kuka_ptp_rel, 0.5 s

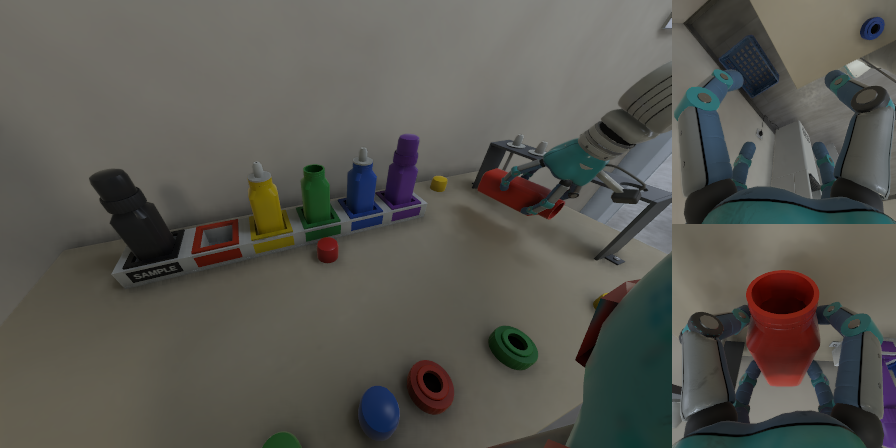R joints 38 114 -100 113 21 -8 40, 244 -620 97, 41 -10 -91, 76 59 28, 74, tips 0 -44 123, 43 0 123, 0 43 123, -43 0 123. L joints 95 89 -85 127 -73 83 -34, 348 327 326, -1 1 -100, 0 -100 -1, 100, tips 0 57 123, 57 0 123, 0 -57 123, -57 0 123. Torso joints 493. Base. Head -36 38. Camera 145 -50 339, 64 -46 -62, -59 -81 0

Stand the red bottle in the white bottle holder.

R: PTP_REL {A1 -6.26, A2 3.58, A3 10.47, A4 1.54, A5 46.99, A6 -3.68, A7 -48.33}
R: GRIP(59.0)
L: PTP_REL {A1 -0.15, A2 0.14, A3 -0.07, A4 0.14, A5 -0.15, A6 -0.18, A7 -0.05}
L: GRIP(100.4)
SET_torso({t1 1.1})
